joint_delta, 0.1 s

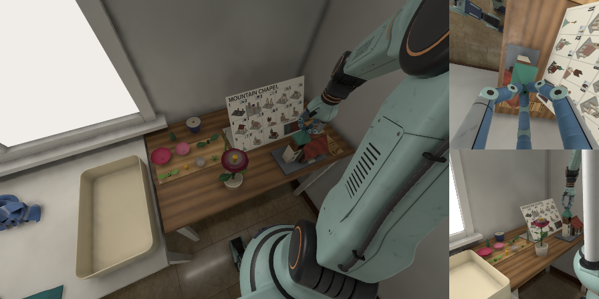R joints 38 14 113 10 47 -32, 344 -251 254, 4 3 -100, 98 -21 4, 9, tips 0 -11 146, 12 6 146, -11 6 147. Torso joints 286. Base. Camera 38 189 763, 52 -17 -84, -31 -95 0

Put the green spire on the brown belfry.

R493496511487483504491t500507496i491495495m508494495 B500500500
